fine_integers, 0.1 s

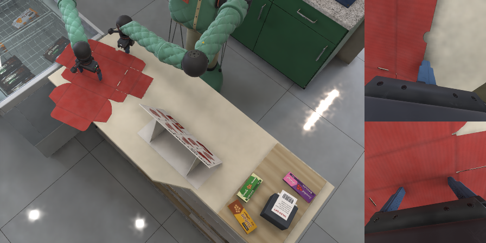R 752 -287 15, 1 0 -100, 12 -99 0, 110. L 520 -203 22, 9 1 -100, -99 -10 -9, 0. Base. Camera 1377 580 1499, -39 -18 -90, -51 86 5
75248,-28653,1483,-31358,-1830,-102,10997,51998,-20342,2155,-22801,20625,-850,0,0,0,0

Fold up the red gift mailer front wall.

75083,-28631,533,-31343,-1912,-4,11000,52920,-20293,4119,-22266,20164,-1765,0,7,-7,1
